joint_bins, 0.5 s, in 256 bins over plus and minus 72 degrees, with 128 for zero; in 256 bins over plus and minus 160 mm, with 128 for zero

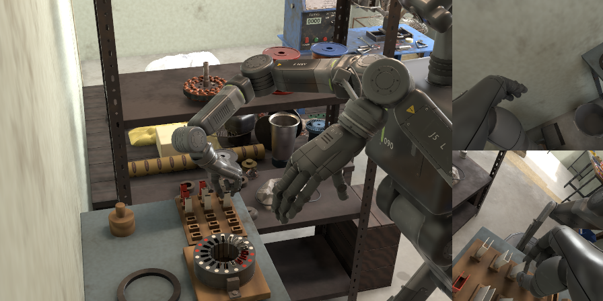R joints 72 55 -90 86 102 -104 -142, 359 -344 55, 0 0 -100, -100 9 0, 4, tips 15 34 124, 15 62 125, 7 44 73, -10 40 65, -22 39 59. L joints 105 55 -62 113 82 -103 54, 424 239 432, 0 0 -100, -100 0 0, 96, tips 15 12 123, 21 -106 124, 4 -106 125, -13 -107 122, -28 -104 102. Torso joints 350. Camera 806 901 964, -29 -81 -50, -94 34 0

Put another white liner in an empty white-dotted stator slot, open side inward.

133 130 127 131 131 125 130 0 128 128 128 128 127 128 128 128 125 128 128 125 128 128 126 128 128 128 128 128 128 128 255 128 128 128 128 128 128 128 128 128 128 128 128 128 128 128 128
